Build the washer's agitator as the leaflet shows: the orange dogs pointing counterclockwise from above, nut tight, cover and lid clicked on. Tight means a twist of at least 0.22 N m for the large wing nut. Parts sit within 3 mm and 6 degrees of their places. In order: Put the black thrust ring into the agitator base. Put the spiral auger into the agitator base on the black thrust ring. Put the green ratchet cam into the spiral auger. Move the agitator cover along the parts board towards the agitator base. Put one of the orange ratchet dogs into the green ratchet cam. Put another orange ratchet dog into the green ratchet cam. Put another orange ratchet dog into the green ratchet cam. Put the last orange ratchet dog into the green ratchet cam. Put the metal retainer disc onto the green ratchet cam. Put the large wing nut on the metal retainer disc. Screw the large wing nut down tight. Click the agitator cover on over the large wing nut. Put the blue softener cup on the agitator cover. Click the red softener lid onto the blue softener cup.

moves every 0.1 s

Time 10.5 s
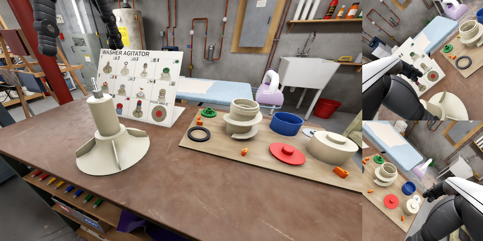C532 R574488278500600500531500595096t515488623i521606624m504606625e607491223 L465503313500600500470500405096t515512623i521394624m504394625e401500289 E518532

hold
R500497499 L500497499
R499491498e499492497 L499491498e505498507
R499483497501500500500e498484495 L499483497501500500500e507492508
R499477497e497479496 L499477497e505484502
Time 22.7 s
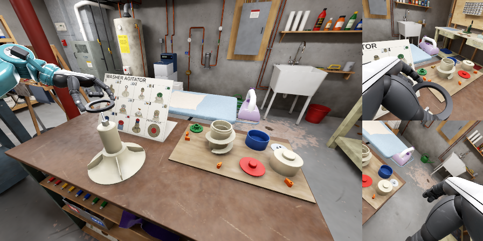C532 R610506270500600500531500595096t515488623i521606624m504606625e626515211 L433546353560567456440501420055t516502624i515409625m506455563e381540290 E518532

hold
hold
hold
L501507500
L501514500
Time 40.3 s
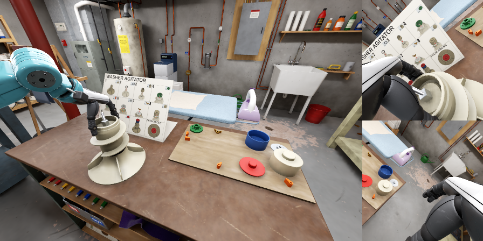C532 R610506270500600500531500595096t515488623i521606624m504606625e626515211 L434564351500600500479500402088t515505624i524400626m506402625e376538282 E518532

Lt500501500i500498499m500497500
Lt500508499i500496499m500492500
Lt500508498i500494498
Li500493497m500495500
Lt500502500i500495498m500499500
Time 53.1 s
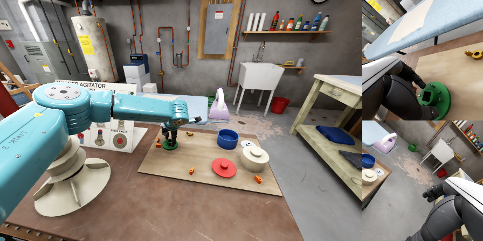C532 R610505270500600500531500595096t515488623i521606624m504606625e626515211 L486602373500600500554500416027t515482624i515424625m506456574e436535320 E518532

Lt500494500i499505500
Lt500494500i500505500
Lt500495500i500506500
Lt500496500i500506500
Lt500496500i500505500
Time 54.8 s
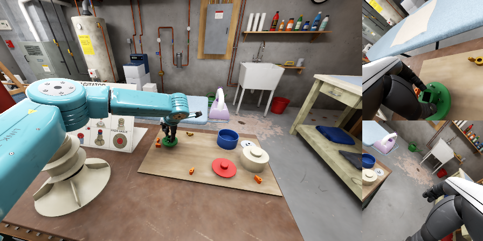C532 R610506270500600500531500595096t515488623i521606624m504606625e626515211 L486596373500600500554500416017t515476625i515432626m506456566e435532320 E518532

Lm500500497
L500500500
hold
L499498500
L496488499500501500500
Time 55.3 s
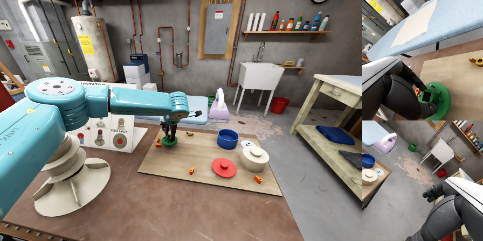C532 R610506270500600500531500595096t515488623i521606624m504606625e626515211 L486595373500600500553500415017t515476625i515432626m506456563e435532320 E518532

L490477497500504500500
L476469494500511500500e465480490
L462465490500517500500
L452466487500522499500
L447468485500524500500
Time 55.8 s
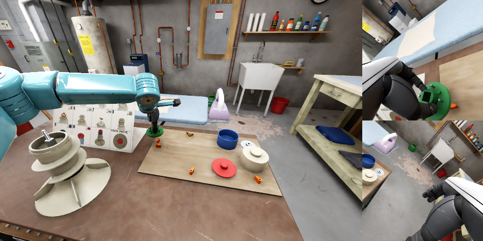C532 R610506271500600500531500595096t515488623i521606624m504606625e626515211 L469579368501600500528500404017t515476625i515432626m506456563e414525313 E518532

L446469484500525500500
L446470481499526500500
L448469478499526500500
L450467476500525500500
L453465473500525500500
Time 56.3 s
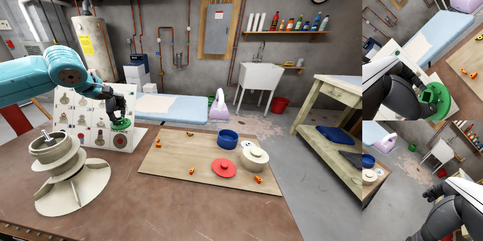C532 R610506270500600500531500595096t515488623i521606624m504606625e626515211 L441562357501600501482501402017t514476625i515432626m506456563e383531291 E518532

L455465470499525501500
L458464468499524501500
L460463466499524500500
L461463463499524500500
L462467462499524501500
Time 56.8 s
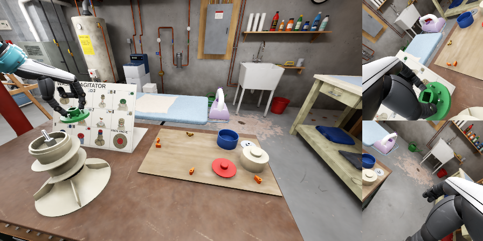C532 R610506270500600500531500595096t515488623i521606624m504606625e626515211 L419543338501600501441502419017t514476625i515432626m506456563e372539275 E518532

L463480462498524501500
L466494465498522500500
L478509478498514500500
L491517491499506501500
L499514498499502501500
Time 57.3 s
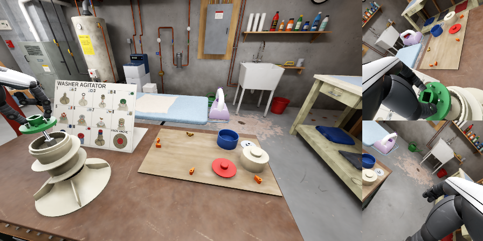C532 R610506270500600500531500595096t515488623i521606624m504606625e626515211 L408544326500600501422501438017t514476625i515432626m506456563e369546267 E518532

hold
L500500500499500500500
hold
L500501500
L500506500
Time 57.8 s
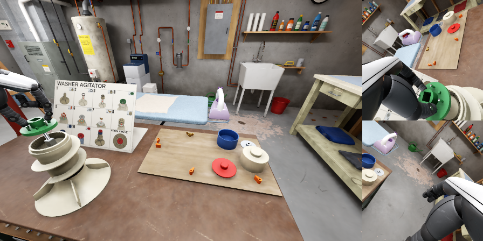C532 R610506270500600500531500595096t515488623i521606624m504606625e626515211 L408545326500600500422500438017t514476625i515432626m506456563e369546267 E518532

L500512500
L500518500
L500521500
L500518500
L500514500
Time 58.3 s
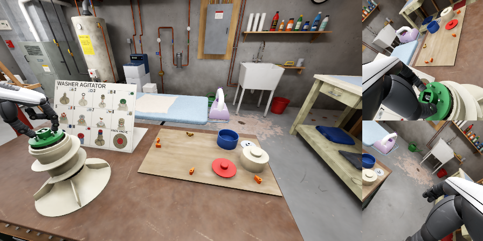C532 R610506270500600500531500595096t515488623i521606624m504606625e626515211 L408554326500600500422500438017t514476625i515432626m506456563e368550262 E518532

L500511500
L500510500
L500510500
L500510500
L500506500
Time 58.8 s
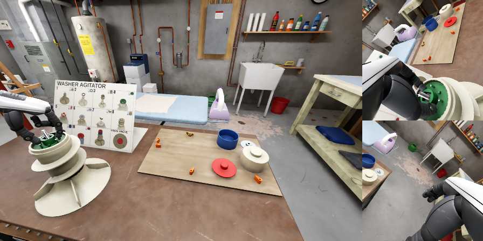C532 R610506270500600500531500595096t515488623i521606624m504606625e626515211 L408559326500600500422500438017t514476625i515432626m506456563e368552260 E518532

hold
hold
Lt502485496i503514496m500499500
L500500500t501492498i501507498m500500504
Lt501501499i501498499m500500506
Lt501504500i500495500m500502509
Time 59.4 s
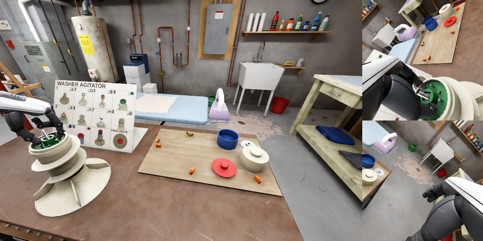C532 R610506270500600500531500595096t515488623i521606624m504606625e626515211 L408560326500600500422500438017t515476624i515431625m506456567e368552259 E518532

Li500495500m500500503
Lm500501504
L500495500i500499500m500500502
L500485500m500500504
L500476500
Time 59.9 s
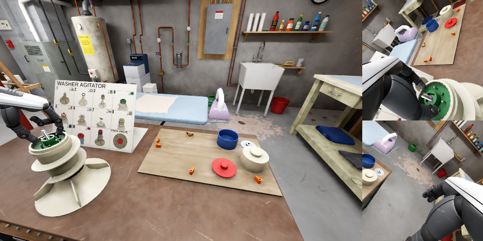C532 R610506270500600500531500595096t515488623i521606624m504606625e626515211 L408555326500600500422500438023t515479625i515426625m506457573e368551261 E518532

L500473500
L505475502t500505500i500495500
L514479504t500509500i500491500
L529486508i500492500
L546495512
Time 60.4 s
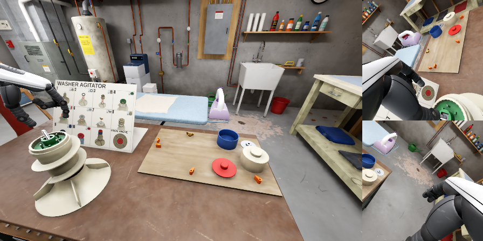C532 R610506270500600500531500595096t515488623i521606624m504606625e626515211 L416545329500600500422500438034t515487625i515419625m506457574e370544269 E518532

L557502516500499500500
L562506517
L563507517500499500500
L563507517e521478532
L563507516e524475531
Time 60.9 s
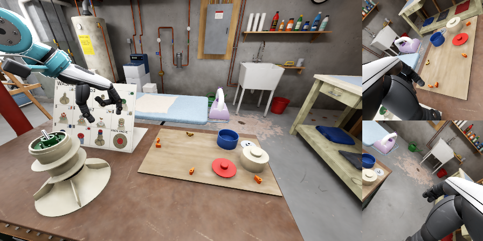C532 R610506270500600500531500595096t515488623i521606624m504606625e626515211 L449548338499600499423499437036t515488625i515418625m506457574e378533284 E518532

L563507515e527477531
L563508514501499499500
L563510513
L563511511
L563512510501499499500
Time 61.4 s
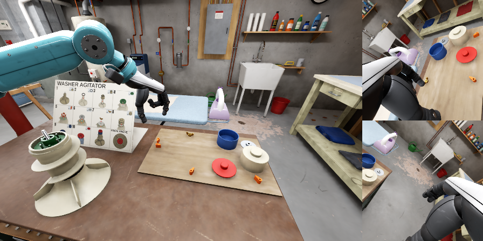C532 R610506270500600500531500595096t515488623i521606624m504606625e626515211 L483552345499600499423499436036t515488625i515418625m506457574e396523302 E518532

L564512508e549485526
L564513506
L563514505501499500500
L563517504
L563517502501499499500e556499513
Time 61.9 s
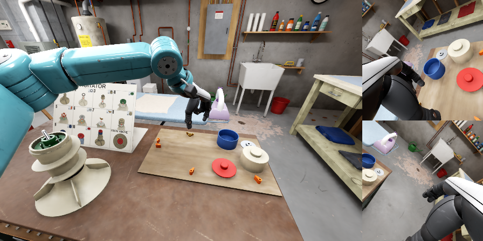C532 R610506271500600500531500595096t515488623i521606624m504606625e626515211 L516560347499600499424498435036t515488625i515418625m506457574e424518314 E518532

L563517500e556500508
L562518499501499499500e558502504
L562518499
L562519499501499500500
L562521499
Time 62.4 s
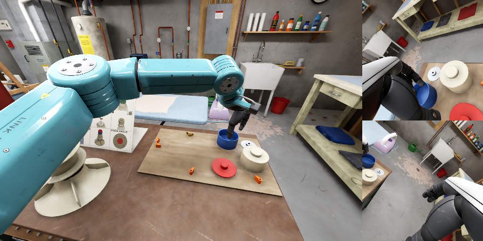C532 R610506270500600500531500595096t515488623i521606624m504606625e626515211 L549570346499600499425498434036t515488625i515418625m506457574e456521316 E518532

L558524499501499499500
L553527499
L540527499e543532486
L523526500e524529492
L509520502
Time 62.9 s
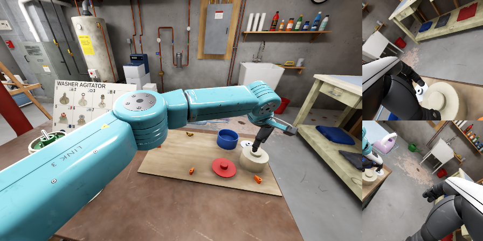C532 R610506270500600500531500595096t515488623i521606624m504606625e626515211 L570583346499600499425499433036t515488625i515418625m506457574e481535309 E518532

L503509502
hold
hold
hold
hold
L499507501500499500500
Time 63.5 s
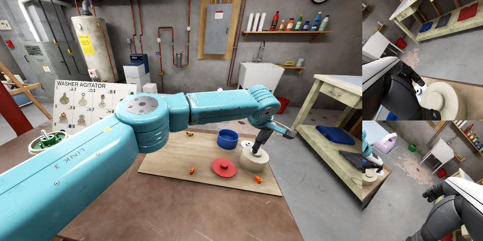C532 R610506270500600500531500595096t515488623i521606624m504606625e626515211 L571585346500600500426500433036t515488625i515418625m506457574e482537309 E518532

L499514502
L499517502e499514502
L500515501e499514501
L500508500
hold
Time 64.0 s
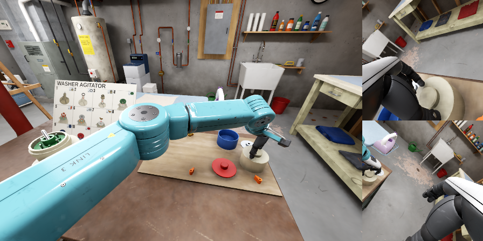C532 R610506270500600500531500595096t515488623i521606624m504606625e626515211 L570591346500600500426500433036t515488625i515418625m506457574e482542310 E518532

L500500500
Lt500496500i500503500
Lt500494500i500505500
Lt500494500
Lt500495500i500505500
Lt500496500i500505500
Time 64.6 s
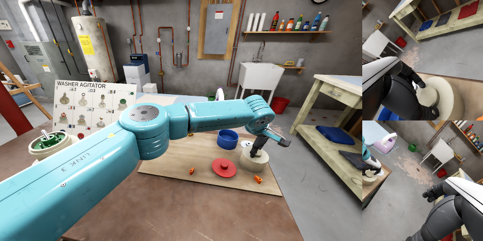C532 R610506270500600500531500595096t515488623i521606624m504606625e626515211 L570591347500600500426500433027t515482625i515423625m506457574e482542310 E518532

Lt500496500i500505500
Lt500496500i500505500
Lt500501500i500505500
Li500505500
Lt500497499i500502499
Lt500491499i500507499m500500498
Lt500486497i501511497m500500497
